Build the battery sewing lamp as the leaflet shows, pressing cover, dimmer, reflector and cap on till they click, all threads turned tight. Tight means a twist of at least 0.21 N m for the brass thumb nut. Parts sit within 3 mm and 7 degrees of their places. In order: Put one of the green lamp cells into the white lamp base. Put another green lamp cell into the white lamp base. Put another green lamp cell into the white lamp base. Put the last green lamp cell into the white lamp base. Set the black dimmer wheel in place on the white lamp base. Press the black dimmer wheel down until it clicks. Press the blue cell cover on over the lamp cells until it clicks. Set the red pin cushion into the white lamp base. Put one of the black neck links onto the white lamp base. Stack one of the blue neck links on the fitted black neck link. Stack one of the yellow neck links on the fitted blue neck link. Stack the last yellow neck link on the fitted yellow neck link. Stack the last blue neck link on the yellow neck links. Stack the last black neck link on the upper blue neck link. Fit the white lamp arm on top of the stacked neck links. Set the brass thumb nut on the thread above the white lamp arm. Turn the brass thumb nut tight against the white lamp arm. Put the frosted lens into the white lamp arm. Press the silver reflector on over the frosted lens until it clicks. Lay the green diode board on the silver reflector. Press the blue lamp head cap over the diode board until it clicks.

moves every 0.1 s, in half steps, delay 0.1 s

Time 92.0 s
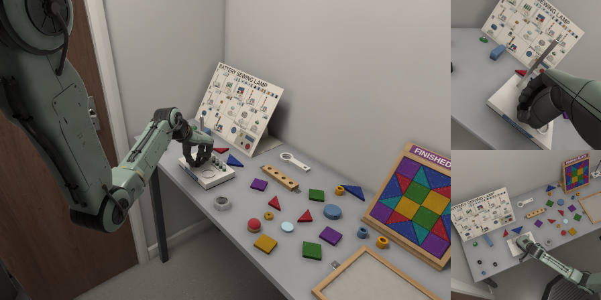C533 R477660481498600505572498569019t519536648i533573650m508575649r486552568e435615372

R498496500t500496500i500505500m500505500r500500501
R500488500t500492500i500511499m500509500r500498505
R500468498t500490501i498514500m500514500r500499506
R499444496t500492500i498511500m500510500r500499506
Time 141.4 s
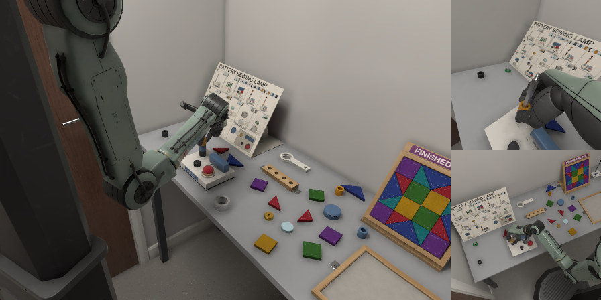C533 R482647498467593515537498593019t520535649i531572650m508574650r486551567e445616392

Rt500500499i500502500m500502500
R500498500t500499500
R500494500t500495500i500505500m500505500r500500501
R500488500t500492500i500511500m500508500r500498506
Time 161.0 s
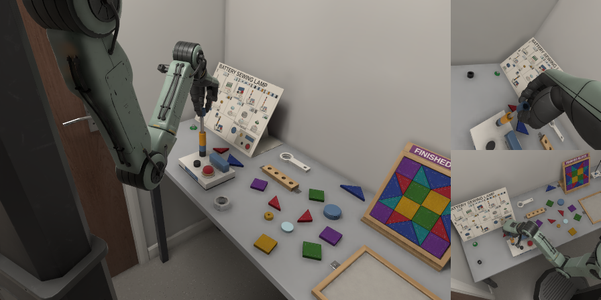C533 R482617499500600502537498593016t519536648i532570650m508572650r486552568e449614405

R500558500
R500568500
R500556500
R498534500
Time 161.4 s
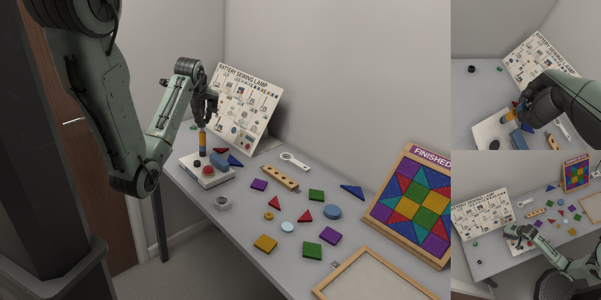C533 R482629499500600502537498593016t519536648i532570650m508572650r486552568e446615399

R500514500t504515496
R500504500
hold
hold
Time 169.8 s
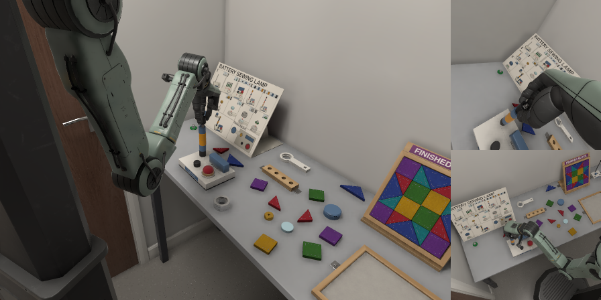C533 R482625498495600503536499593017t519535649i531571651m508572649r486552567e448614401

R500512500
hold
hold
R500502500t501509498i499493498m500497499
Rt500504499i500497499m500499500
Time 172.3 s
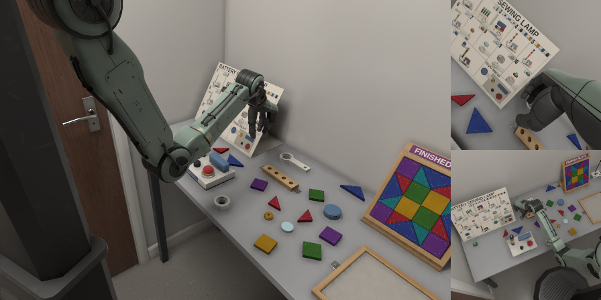C533 R536638496497600502563500578039t520527649i531585650m508585650r486549579e466609411

R599550497499516496500
R597550497499516498500
R597548497500516498500
R594548496501516496500
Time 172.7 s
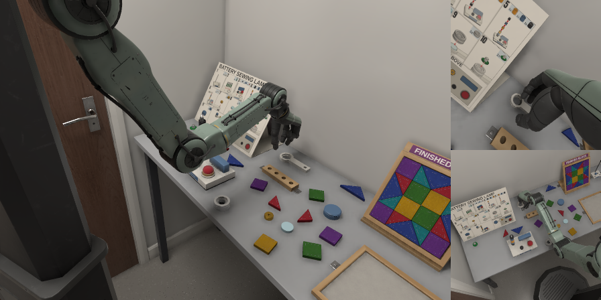C533 R559649496498600500572501569039t520527649i531585650m508585650r486549579e477604416

R571550496499512496500
R544546498499508496500
R518528500
hold
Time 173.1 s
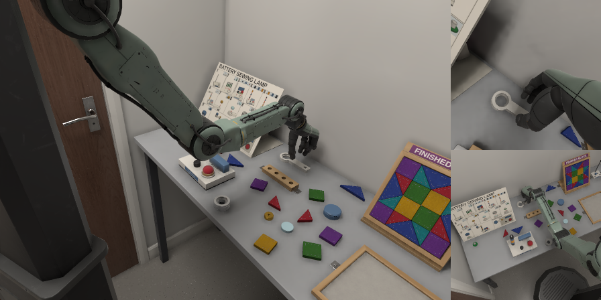C533 R575661495499600500578501562039t520527649i531585650m508585650r486549579e487598420

hold
hold
R500516500
R500528502
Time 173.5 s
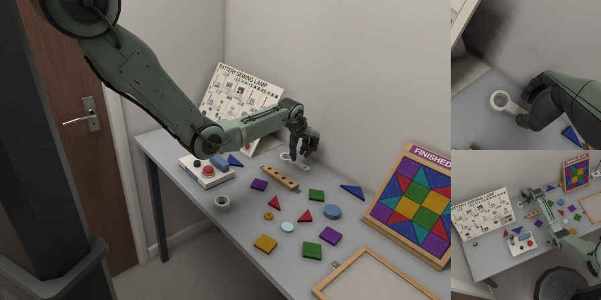C533 R575661495500600500578500562039t520527649i531585650m508585650r486549579e486598420

R498530501
R498526501
R498524500
R500518500
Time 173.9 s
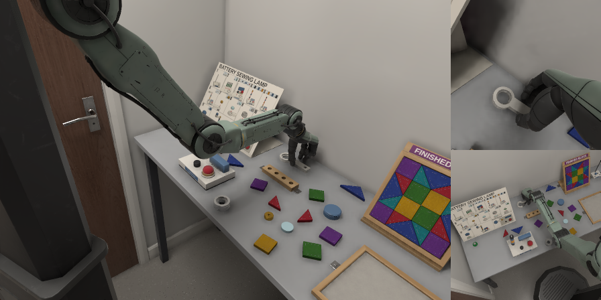C533 R575668495500600500578500562039t520527649i531585650m508585650r486549579e487598421

R500510500
hold
hold
Rt500504500i500497500m500497500
Rt500505500i500495500m500496500
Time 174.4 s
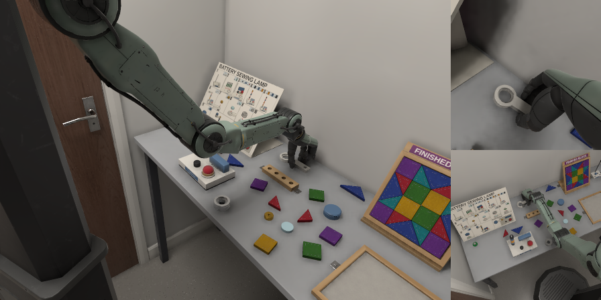C533 R575669495500600500578500562039t519527649i531585650m508585650r486549579e487597421

Ri500495500m500496500
Rt500506500i500495500m500496500
Rt500506500i500495500m500496500
Rt500506499i500495500m500496500
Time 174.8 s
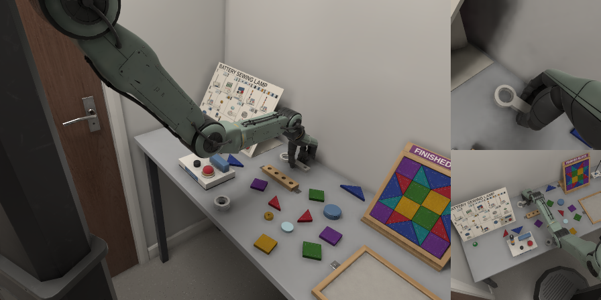C533 R575669495500600500578500562031t519529649i531579650m508580650r486549579e487597421

Rt500507499i500495500m500496500
Rt500502499i500499500m500496500
Ri500499500m501500500
Rt501512497i499494498m500497498r500500499
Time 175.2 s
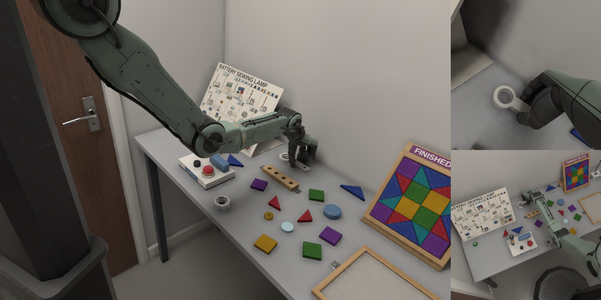C533 R575669495500600500578500562025t519531649i531576650m508576650r486549579e487597421

Rt502523494i498489497m500492497r500500496
Rt503530491i498486495m499488495
Ri498486495r500500496
Ri498485495m499487495r500500497
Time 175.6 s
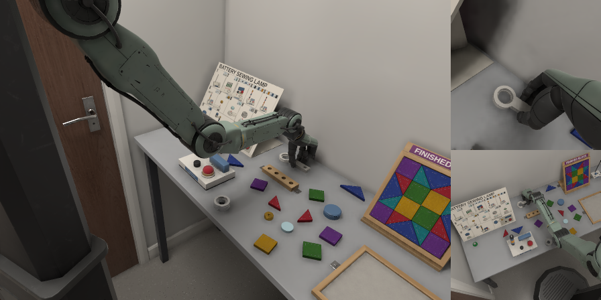C533 R575669495500600500578500562022t519534648i531575650m508576649r486549576e487597421

Rr500500497
Rr500501497
hold
R498490500r500501497
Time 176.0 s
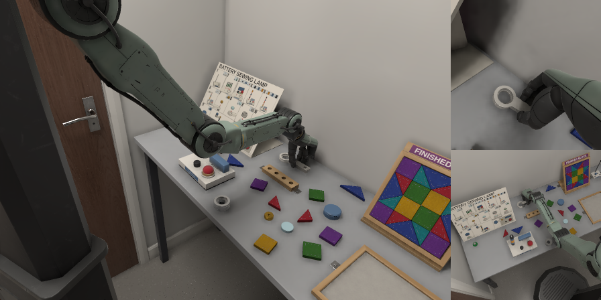C533 R575669495500600500578500562022t519534649i531575650m508575649r486549572e487597421

R494464499
R482442498r500501497
R458438494
R440440492
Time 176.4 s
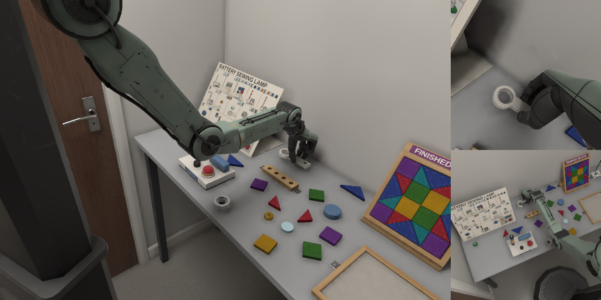C533 R573662495500600500578500562022t519534649i531575650m508575649r486550569e484600419

R430438491r500501499
R422432490500502502500
R416428490
R412424489
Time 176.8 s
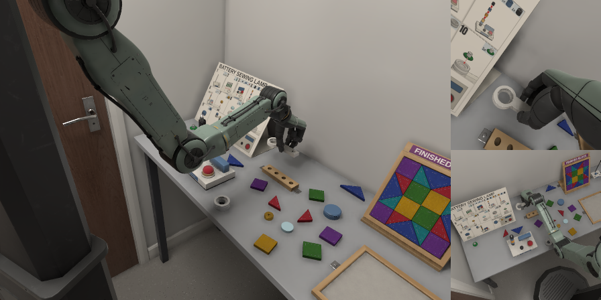C533 R558648493501600501579499562022t519534649i531575650m508575649r486551568e473606414

R410422491
R407426492
R404432496
R403438503
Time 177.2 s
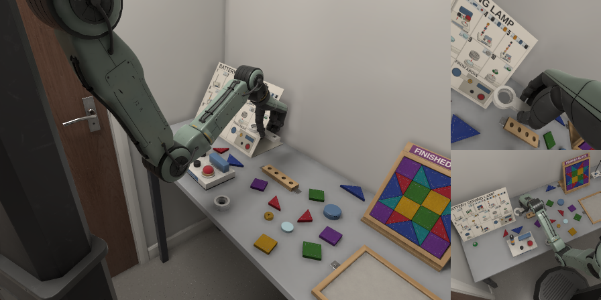C533 R536629490501600501579499561022t519534649i531574650m508575649r486552568e462611410

R403446512498502501500
R401456517
R400466523
R400472530
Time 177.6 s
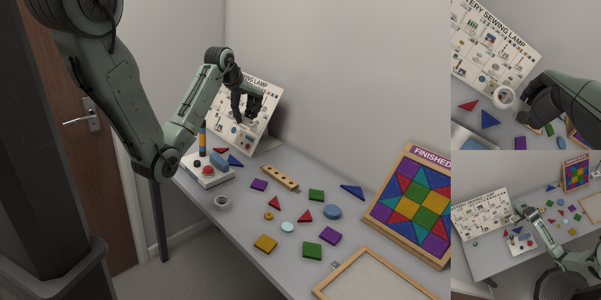C533 R517619492501600500580499560022t519534649i531574650m508575649r486552568e457611411

R401478534
R403482536500500502500
R405486537
R405488537
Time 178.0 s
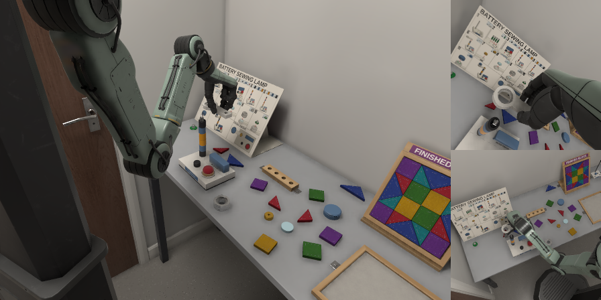C533 R495614499501600500580499560022t519534649i531574650m508575649r486552568e451611415

R418496532
R443512523500502502500
R468518513
R489510504
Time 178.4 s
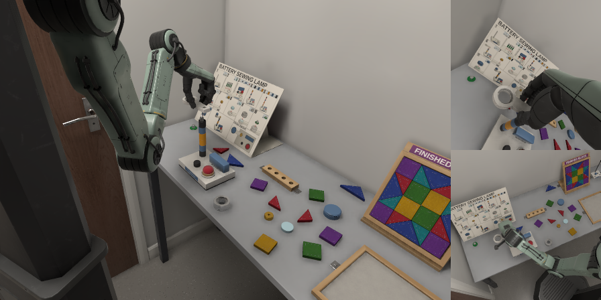C533 R477613506501600500580499559022t519534649i531574650m508575649r486552568e445610418

hold
R502500500501498502500
R500500500
R500500500500500500500
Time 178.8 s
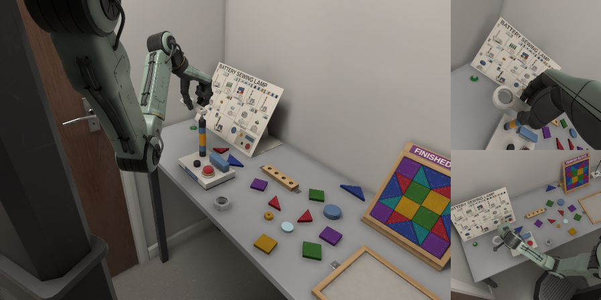C533 R476615507500600500580500560022t519534649i531574650m508575649r486552568e445611418

hold
R502502500502502500500
R502508499502504500500
R500516498
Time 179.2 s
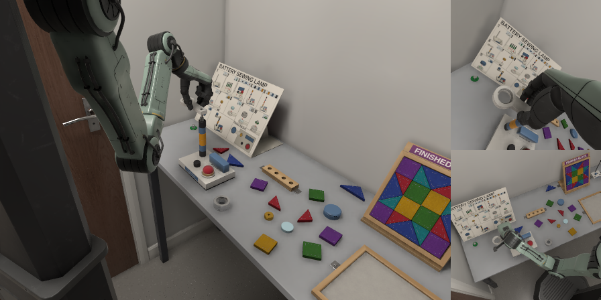C533 R476615507500600501581500559022t519534649i531574650m508575649r486552568e445611417

R500520500
R500522500
R500522500
R500518500
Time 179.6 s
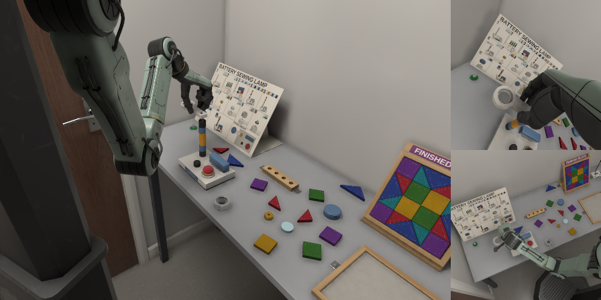C533 R476619507500600501581500558022t519534649i531574650m508575649r486552568e445611415

R500512500
R500506500
hold
hold
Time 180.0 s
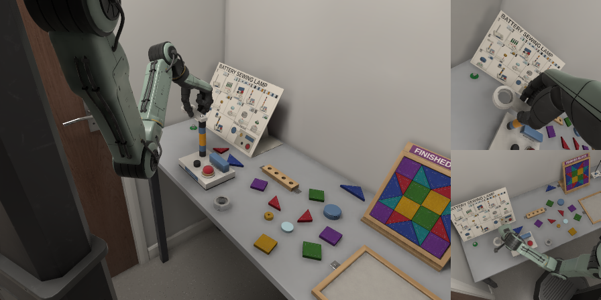C533 R476622507500600501581500558022t519534649i531574650m508575649r486552568e444612413

hold
Rt502515496i499493498m500494497
R500502500t499500500i500499500m500499500
Rt500499500i500501500m500501500
R500502500
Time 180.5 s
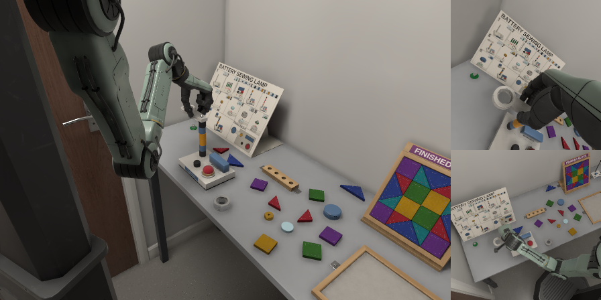C533 R476622507500600501581500558025t519532649i531575650m508576650r486552568e444612413

Rt500500499i500501500m500501500
R500498498i500501500m500501500
R500494498t500496500i500505500m500505500r500500501
R500488498i500506500m500506500r500498505
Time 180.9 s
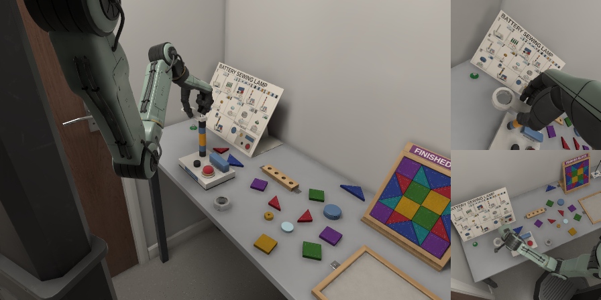C533 R476622506500600501581500558027t519531648i531577650m508577650r486552568e444612413

R503466495500498500500t501498500r500497508
R512448484500492500500t501501500m500502500r500497508
R535446455500480500500r500499506
R557454425498470500500r500500504
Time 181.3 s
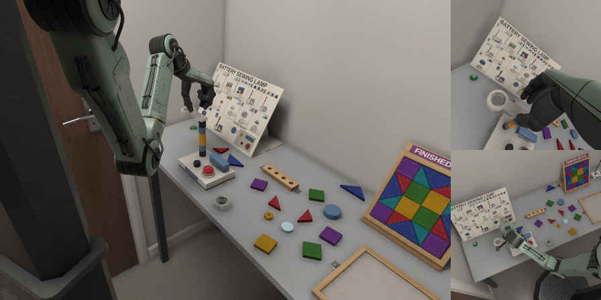C533 R478614504500600501578499562035t520529649i531582650m508583650r486548576e445611415

R562478414498468500500
R558500419500468500500r500500502
R554518429500470500500
R551536432498472500500
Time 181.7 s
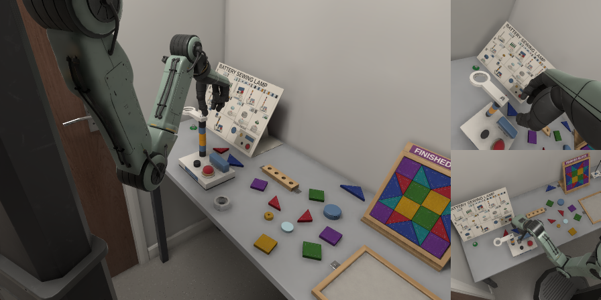C533 R492610486500600501560499580034t520529649i531583650m508583650r486548579e450614405

R549548432498474500500
R549552434500474500500
R551552432500472500500
R554552431500472500500
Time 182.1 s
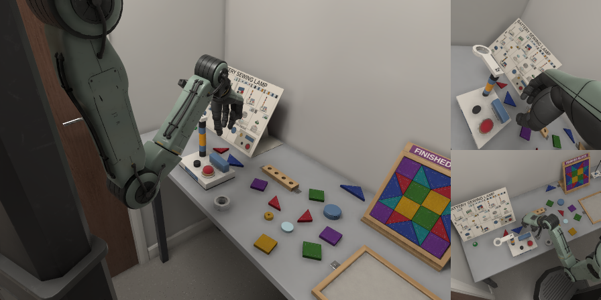C533 R503621470499600501542499591034t520529649i531583650m508583650r486548580e447616393

R551554432499472498500
R554556431499472498500
R555558427498472500500
R555556425498470500500
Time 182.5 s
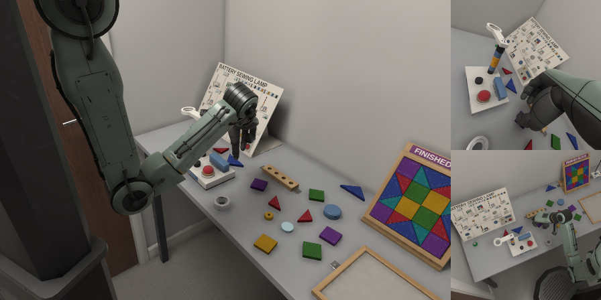C533 R515633455499600501521499598034t520529649i531583650m508583650r486548580e446616388

R555556427499470498500
R557556427499470498500
R555556427498470500500
R555554427498470500500
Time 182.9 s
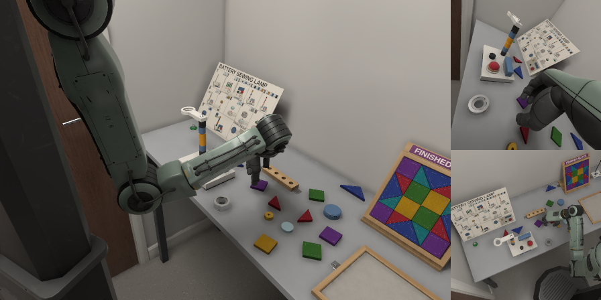C533 R527646438500600501497499600034t520529649i531583650m508583650r486548580e452615388

R554556429498472500500
R542554446498478500500
R526550467497486497500
R512530484497492497500
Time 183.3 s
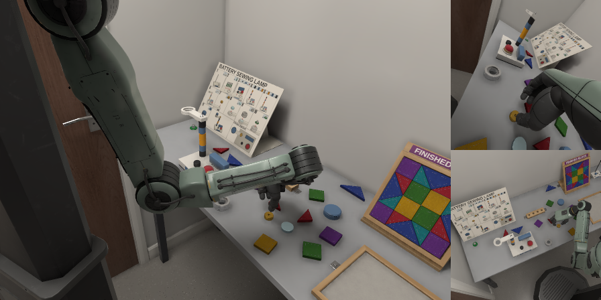C533 R537659424499600501478498598034t520529649i531583650m508583650r486548580e464613387

R501508496
hold
hold
R500514500
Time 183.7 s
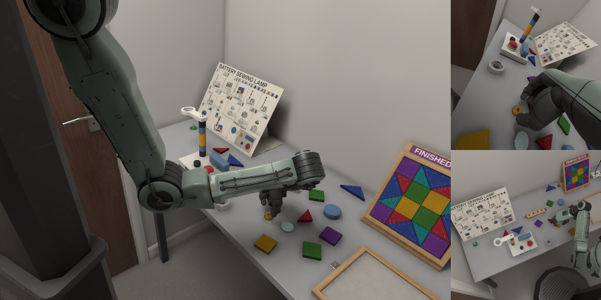C533 R538661423500600500476500597034t520529649i531583650m508583650r486548580e466613387

R500526502
R500528502
R500526502
R500524500
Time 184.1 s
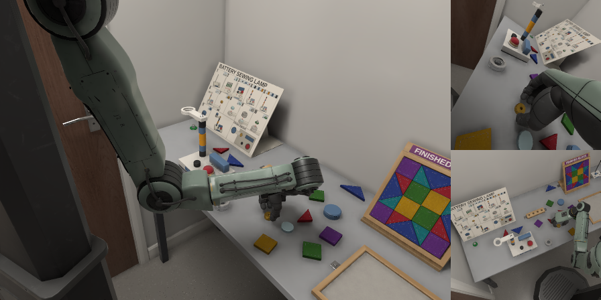C533 R538666423500600500476500597034t520529649i531583650m508583650r486548580e465613387

R500518500
R500510500
hold
hold
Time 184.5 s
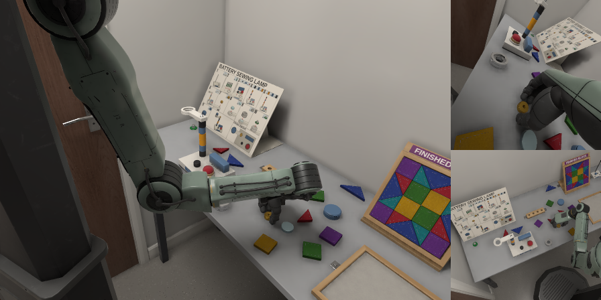C533 R538669423500600500476500597034t520529649i531582650m508583650r486548580e465613387

Rt500503500i500495500m500497500
Rt500505500i500494500m500495500
Ri500494500
Rt500504500i500493499m500495500
Rt500504500i500493499m500495500
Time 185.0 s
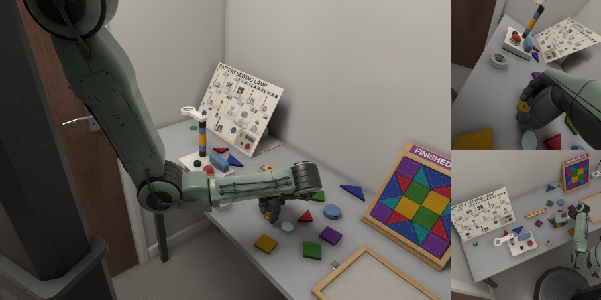C533 R538669424500600500476500597026t520533649i531578651m508578650r486548580e465613387

Rt500504500i500493500m500495500
Rt500499500i499500500m500495500
Rm500495500
Rt500503499i499496499m500500499
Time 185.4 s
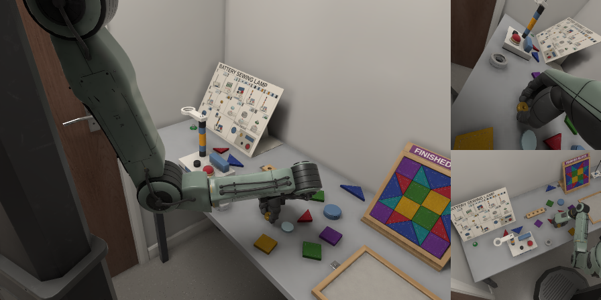C533 R538669423500600500476500597021t520534649i531574650m508573650r486548580e465613387

Rt500510498i499492498m500498498r500500498
Rt501517496i499489497m500495497r500500496
Rt502522494i498488497m500492497
Rr500500496
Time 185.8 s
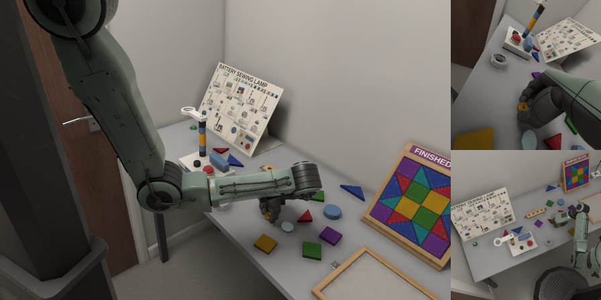C533 R538669423500600500476500597018t519535649i531573650m508572649r486548577e465613387

Rt502520494r500500497
Rr500500497
Rr500501497
hold
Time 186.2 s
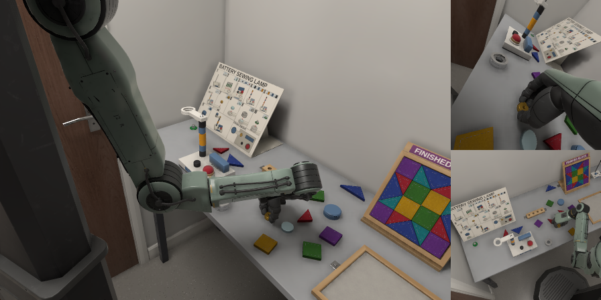C533 R538669423500600500476500597017t519536649i531572651m508572649r486548573e465613387

R498490501m499492497r500501497
R496464507
R489446530500492500500i498489496r500501497
R476446566500482500500
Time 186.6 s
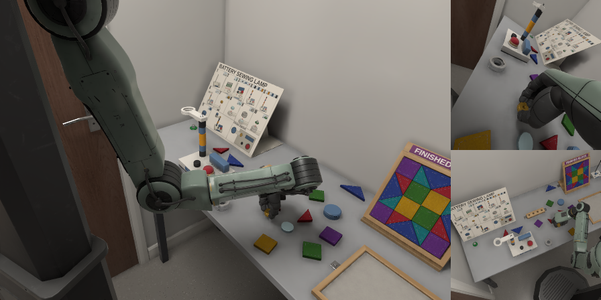C533 R538664425500600500476500597017t519536648i531573651m508572650r486550570e465613387

R471458579500478500500
R475472568500482502500r500502499
R483484543501488502500
R494492517
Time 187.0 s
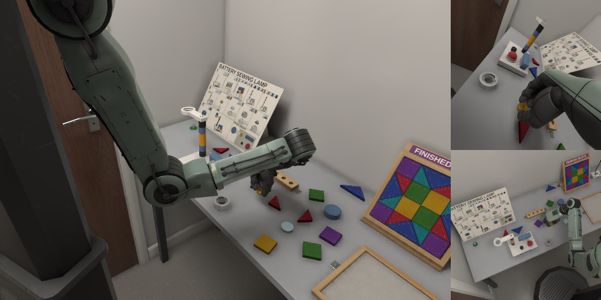C533 R532656440500600499462501592017t519536648i531573651m508572650r486551568e466613392

hold
hold
hold
R500496500
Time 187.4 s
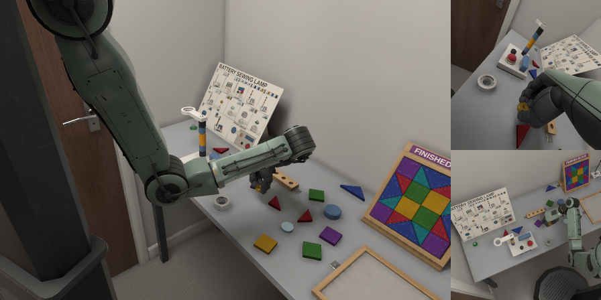C533 R532655441500600500461500592017t519536648i531573651m508572650r486552567e467612392

R500482500e498482500
R500464498e498464500
R500454498e498456500
R498454500e500458500
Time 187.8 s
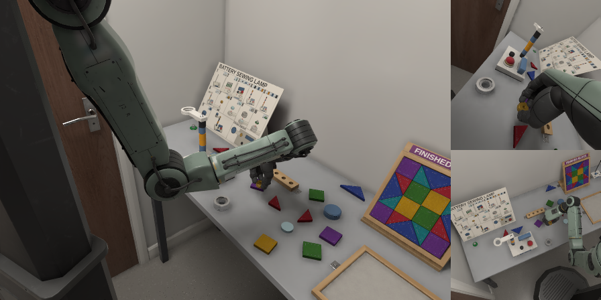C533 R532650441500600500461499592017t519536648i531573651m508572650r486552567e467608392

R500460502e498460500
R500474502e498466500
hold
hold
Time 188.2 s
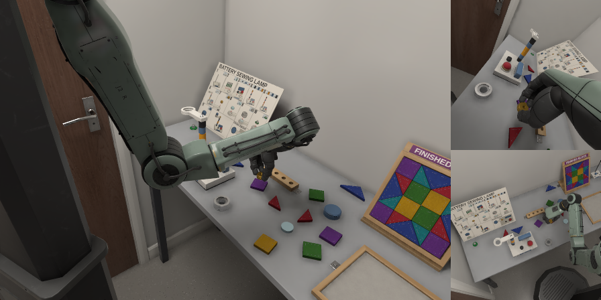C533 R531642441500600500461499592017t519536648i531573651m508572650r486552567e467599392

hold
hold
hold
B498500500
B491500498
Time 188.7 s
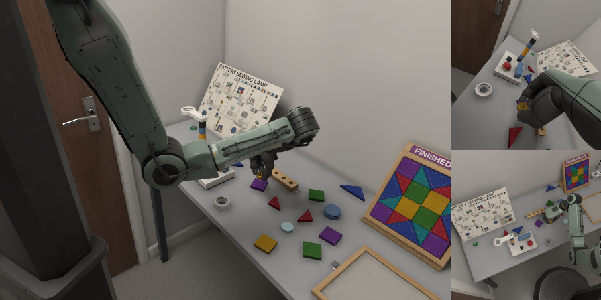C533 R531642441500600500461499592017t519536648i531573651m508572650r486552567e467599392

B479500496
B466500494
B457500492
B451500490
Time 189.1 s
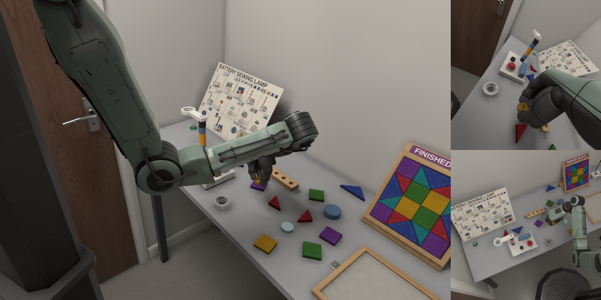C533 R528643433499600500462500592017t519536648i531573651m508572650r486552567e463599384

B448501490
B449501490
B454500493
B463500495
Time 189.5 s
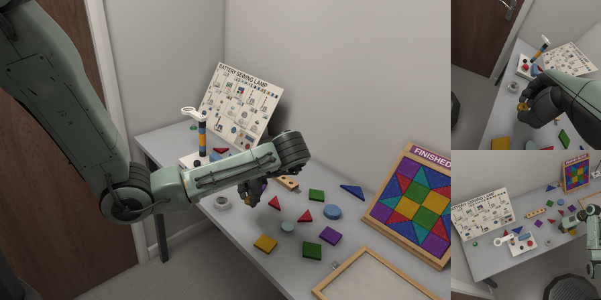C533 R519642409500600501465499594017t519536648i531573651m508572650r486552567e452599363

B474500495
B487500497
R505504505498500500500
hold
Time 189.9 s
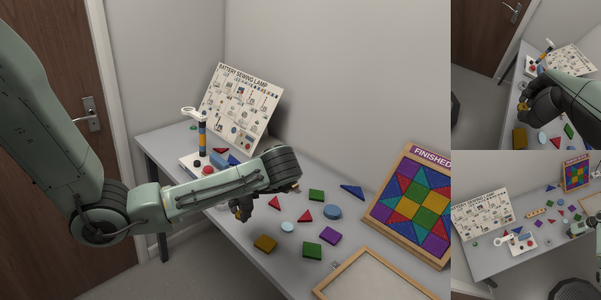C533 R513642397500600501466499594017t519536648i531573651m508572650r486552567e446599352

hold
hold
hold
hold
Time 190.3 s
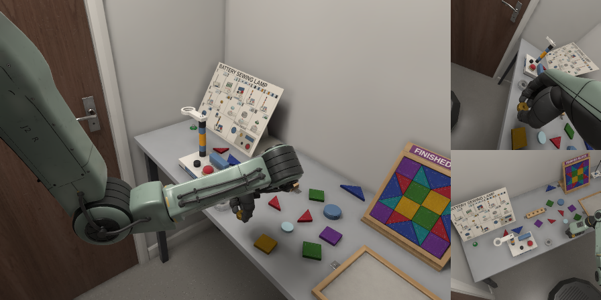C533 R514643398500600500466500594017t519536648i531573651m508572650r486552567e446599353

hold
R501500506
R492492527500492500500
R481482553500484500500
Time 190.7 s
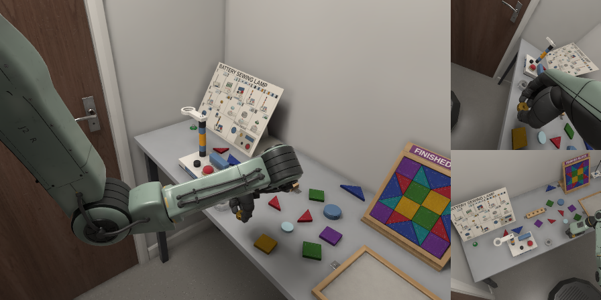C533 R514643398500600500466500594017t519536648i531573651m508572650r486552567e446599353

R474474582500478500500
R469468602500474500500
R468466609500472500500
R466466609502472500500
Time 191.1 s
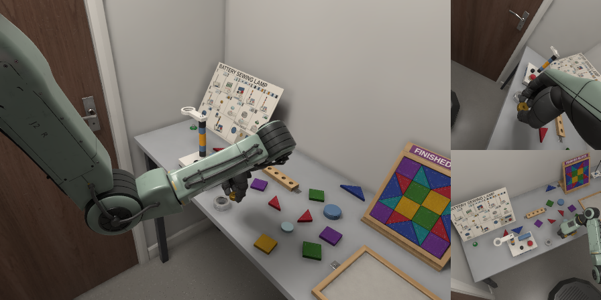C533 R508637415500600500451501587017t519536648i531573651m508572650r486552567e450598359

R464464609501472502500
R464464607501472502500
R467466603502472500500
R469468604502472500500
